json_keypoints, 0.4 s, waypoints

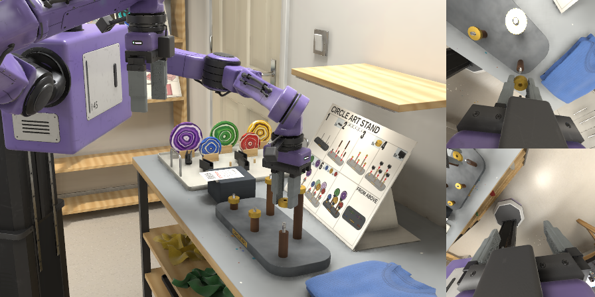R 336 -255 429, 0 0 -100, 0 -100 0, 94. L 565 -44 167, 0 0 -100, 91 -42 0, 28. Base. Camera 707 -1243 665, -22 93 -30, 97 23 0
{"right": {"points": [335.8, -255.2, 549.3, 335.8, -198.2, 429.3, 335.8, -312.2, 429.3]}, "left": {"points": [565.1, -44.2, 286.9, 586.7, -54.3, 166.8, 543.2, -33.9, 166.9]}, "base": [0.0, 0.0, 0.000]}

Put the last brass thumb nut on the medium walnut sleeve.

{"right": {"points": [335.6, -255.3, 549.3, 335.6, -198.3, 429.3, 335.6, -312.3, 429.3]}, "left": {"points": [564.4, -40.6, 247.4, 582.9, -49.5, 127.4, 545.7, -32.9, 127.3]}, "base": [0.1, 0.0, 0.000]}
